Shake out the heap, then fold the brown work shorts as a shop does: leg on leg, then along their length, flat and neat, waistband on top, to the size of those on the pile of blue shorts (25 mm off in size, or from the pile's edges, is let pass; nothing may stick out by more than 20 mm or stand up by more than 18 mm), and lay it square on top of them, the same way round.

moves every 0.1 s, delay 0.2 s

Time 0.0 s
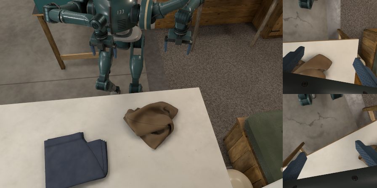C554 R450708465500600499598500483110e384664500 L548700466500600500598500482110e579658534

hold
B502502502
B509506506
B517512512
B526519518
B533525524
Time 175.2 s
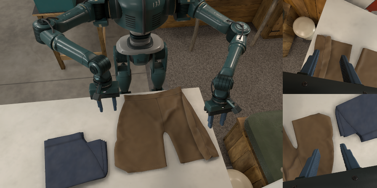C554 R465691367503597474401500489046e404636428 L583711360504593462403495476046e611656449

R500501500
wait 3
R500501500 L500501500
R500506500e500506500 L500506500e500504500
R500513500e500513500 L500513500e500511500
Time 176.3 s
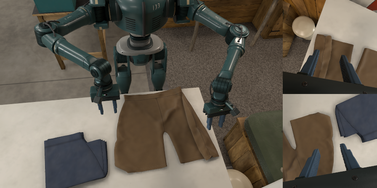C554 R465698367503597474401500489046e404644428 L583718360504593462403495476046e611663449

R500520500e500520500 L500519500e500520500
R500519500e500520500 L500519500e500520500
R500519500e500520500 L500520500e500520500
R501519500e500520500 L500519500e500520500
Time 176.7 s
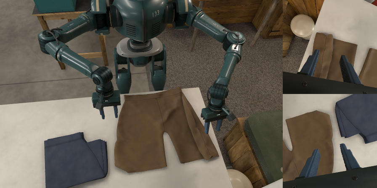C554 R465707367503597474401500489046e404651428 L583727360504593462403495476046e611670449

R500520500e500520500 L500519500e500519500
R500519500e500519500 L500519500e500519500
R500520500e500520500 L500520500e500520500
R500519500e500519500 L500519500e500519500
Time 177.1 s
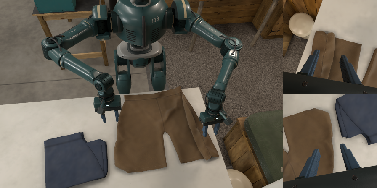C554 R465715367503597474401500489046e404660428 L583735360504593463403495476046e611679449

R500518500e500519500 L500518500e500519500
R500518500e500519500 L500518500e500519500
R500515500e500517501 L500516500e500517500
R500510500e500513501 L500510500e500513500
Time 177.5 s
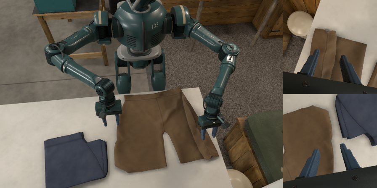C554 R465724367503597474401500489046e404668428 L583744360504593462403495476046e611687449

hold
hold
hold
hold
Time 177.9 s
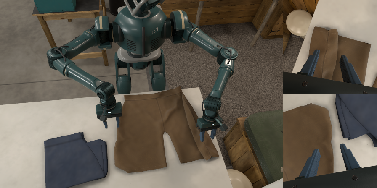C554 R465729367503597474401500489046e404674428 L583749360505593463403495476046e611693449

hold
L502515496500499499500
L504528492501498497500
L505530492501497497500
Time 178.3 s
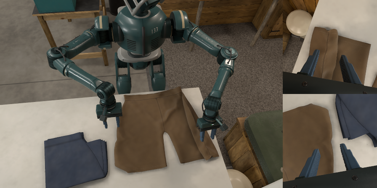C554 R465728367503597474401500489046e404674428 L583749360505592462403495476046e610694448

L504524494500497497500
L502519496
L500515497
L501512499
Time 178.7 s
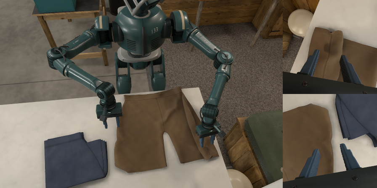C554 R465728367503597474401500489046e404674428 L585761357510593464404500472046e606698445

L500510499
L499508499
L500505499
L500502500
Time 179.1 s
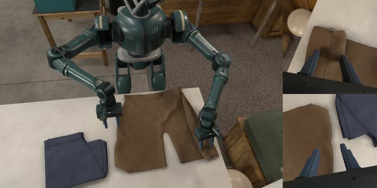C554 R465728367503597474401500489046e404674428 L585766356510593464404500472046e605700445

hold
hold
hold
L500500500500500500492
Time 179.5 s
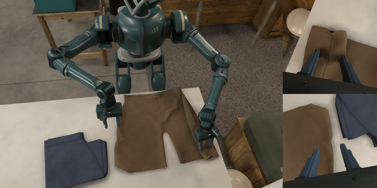C554 R465729367503597474401500489046e404674428 L585767356510593464404500472046e605701445

hold
hold
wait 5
L500500500500500500492
hold
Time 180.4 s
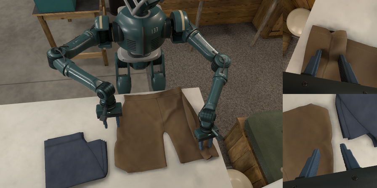C554 R465729367503597474401500489046e404674428 L585767356510593464404500472038e605701445

hold
hold
L500500500500500500492
hold
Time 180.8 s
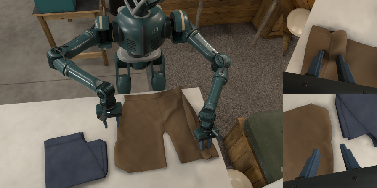C554 R465729367503597474401500489046e404674428 L585767356510593464404500472030e605701445

hold
hold
L500500500500500500492
hold
hold
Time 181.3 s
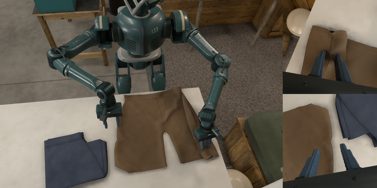C554 R465729367503597474401500489046e404674428 L585767356510593464404500472022e605701445

hold
L500500500500500500494
hold
hold
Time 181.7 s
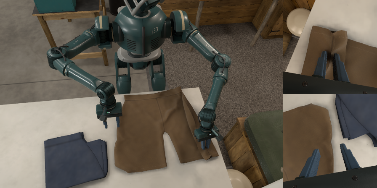C554 R465729367503597474401500489046e404674428 L585767356510593464404500472007e605701445

hold
L500500500500500500495
hold
hold
hold
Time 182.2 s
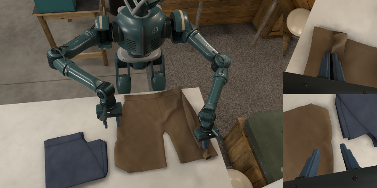C554 R465729367503597474401500489046e404674428 L585767356510593464404500472002e605701445

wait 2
L503493500500501502500
L506485500499502504500
L508483500498502505500
L509486501498502505500
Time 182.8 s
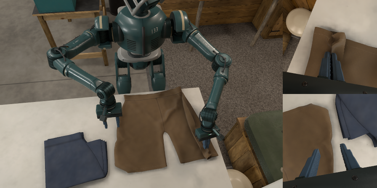C554 R465729367503597474401500489046e404674428 L586764356507593463404497473002e606700446

L509491501498503505500
L510494500498503506500
L512497500498503507500
L513500501498503508500
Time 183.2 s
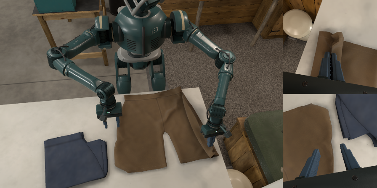C554 R465729367503597474401500489046e404674428 L590759356499592460403489477002e610699449

L514501501498503509500
L514501501498503509500
L514501501498503509500
L514501501498503508500
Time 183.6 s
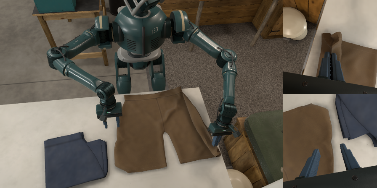C554 R465729367503597474401500489046e404674428 L597759357485589458405475482002e614701454

L513503501498502505500
L512505501
L511508500
L510510500
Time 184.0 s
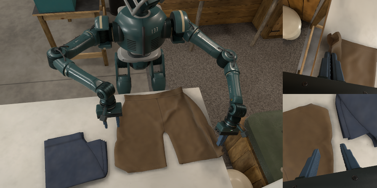C554 R465729367503597474401500489046e404674428 L603761357476587456407467486002e615704456

L509512501
L508512501
L505507500
hold
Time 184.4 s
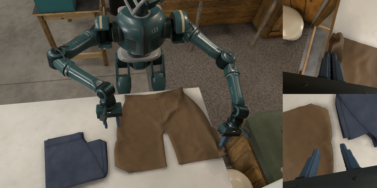C554 R465729367503597474401500489046e404674428 L606765357476587456406467486002e615705455

L500500500
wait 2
L503501500500501503500
L505502501500501505500
L506504501499501505500
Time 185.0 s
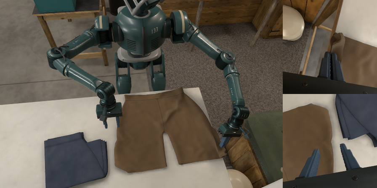C554 R465729367503597474401500489046e404674428 L607766357477587456406468486002e614706455

L506503501499502505500
L506502500500502505500
L507502500500501505500
L507503501500501505500
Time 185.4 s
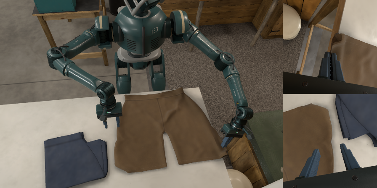C554 R465729367503597474401500489046e404674428 L610767358469584456409460488002e613708455

L506503501499501505500
hold
L501500500500500501500
hold
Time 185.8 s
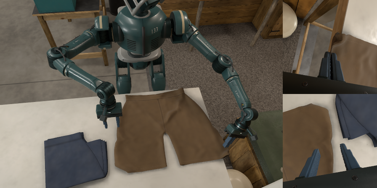C554 R465729367503597474401500489046e404674428 L613769358461581456412453490002e610710452

hold
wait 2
L500500500500500500516
hold
hold
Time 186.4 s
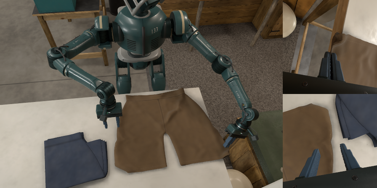C554 R465729367503597474401500489046e404674428 L613768358461581456413452490002e610710452

hold
hold
hold
hold
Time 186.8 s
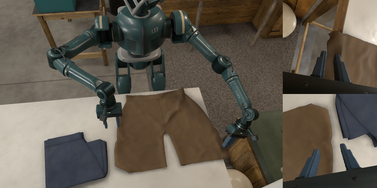C554 R465729367503597474401500489046e404674428 L613768358461581456413452490018e610710452

hold
hold
L508494504500500500503
L515488508500500500507
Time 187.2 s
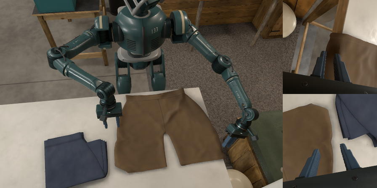C554 R465729367503597474401500489046e404674428 L613768358461581456413452490018e610710452

L514484509
L508483509500500499505
L502481509501500495500
L498480510503499490504
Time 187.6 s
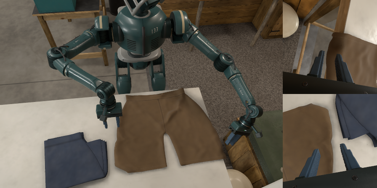C554 R465729367503597474401500489046e404674428 L617764361461581456413452490025e613708454

L493479511503499487500
L489477511502499487505
L484474511503499487500
L479473511503499487505
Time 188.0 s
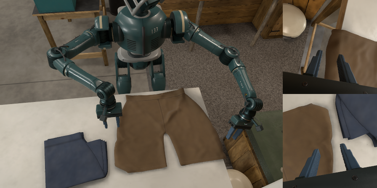C554 R465729367503597474401500489046e404674428 L617755365472587458407465488034e621702462

L473470511503499487500
L471470511503499488500
L481481507502500493500
hold
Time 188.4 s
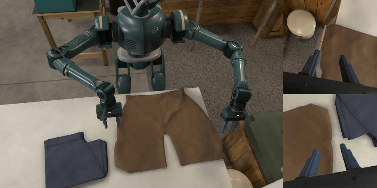C554 R465729367503597474401500489046e404674428 L607743370491592461402485486044e624694465

L500501500500500500500
hold
hold
R500502498500501499500 L483501511502501500500e501496501
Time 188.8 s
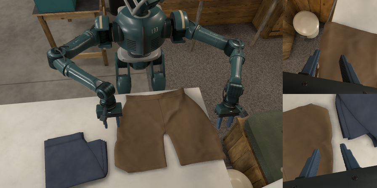C554 R465729367503597474401500489046e404674428 L603738372498593462401492485044e624692464

R500505497499502499500 L465502521504502500500e502495503
R499506497499502500500 L460501525504502499500
R499506497500502500500 L460501525504502499500
R500505497499502500500 L460501525504502500500
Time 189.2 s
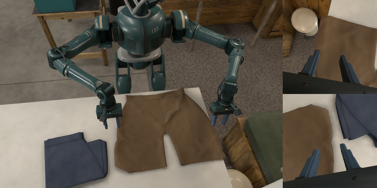C554 R465729367503596473400501490046e404674428 L595738377497594465401492486044e624690465

R500506497499502500500 L460502525504502500500
R500506497499502500500 L460502525504502500500
R500506496499502499500 L460502525504502500500
R499506496499502499500 L460501525504502500500
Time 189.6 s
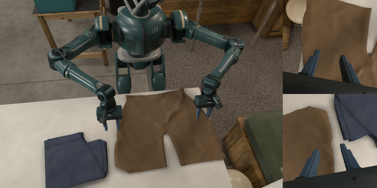C554 R465732365502596472400500493046e405676427 L575739389498596471401494489044e623690463

R499505497499502500503 L460501525504502499503
R500505497499502500500 L460501524504502499500e487497482
R500506497499502500500 L460501524504502500500e485495482
R499506497499502500500 L461501524504502500500
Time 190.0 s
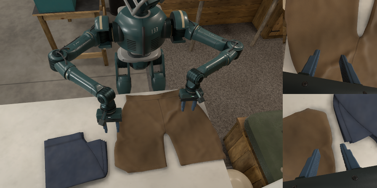C554 R465735364502596471400501496048e405676427 L559739399498597476400496491047e619690458

R500506497499502499500 L460502525504502500500
R500505496500502499500 L460502525504502500500
R499505496500502500500 L460501524504502499500
R500505497499502500500 L460501524504502499500
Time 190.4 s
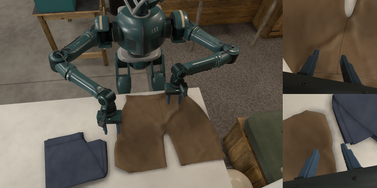C554 R465737362502595470400502499049e406678426 L542740410498598482400496494047e612689450

R500506497499502500500 L460501525504502500500
R500506497499502500500 L461501525504502500500
R500506497499502500500 L460501525504502500500
R499505497499502499500 L460501525504502500500e461499482
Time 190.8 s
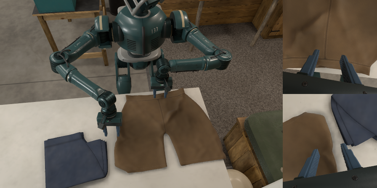C554 R464740361501595469400502502049e406679426 L524741421498599488400498497047e599689440

R499505496499502499500 L460501525504502499503e459499483
R499505496499502500500 L460501524504502499500e458500486
R500506497499502500500 L460502524504501500500e458501489
R500506497499502500500 L460502525504501500500
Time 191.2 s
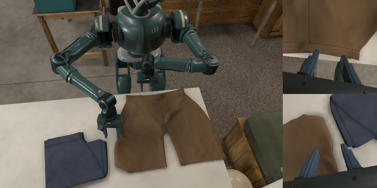C554 R464742359501595467400503505049e407680425 L506741433499600494400499500050e581689432

R499505497499502500500 L464501523503502500500
L477500514
hold
R501500500 L500500500
